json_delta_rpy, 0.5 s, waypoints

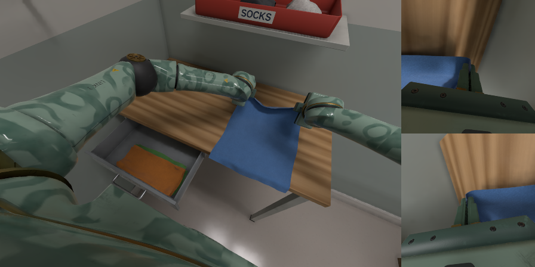R 712 -141 872, 77 -1 -64, -64 0 -77, 2. L 714 88 871, 76 -2 -65, 65 -1 76, 2. Base. Head 26 54. Camera 157 32 1303, 52 25 -81, 44 -90 0

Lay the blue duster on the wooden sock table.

{"right": {"position": {"x": -106.1, "y": 2.1, "z": 30.0}, "rotation": {"roll": 0.2, "pitch": 4.3, "yaw": -1.4}, "grip": 0.03}, "left": {"position": {"x": -99.1, "y": 3.3, "z": 30.7}, "rotation": {"roll": 0.0, "pitch": 4.0, "yaw": -1.1}, "grip": 0.03}}
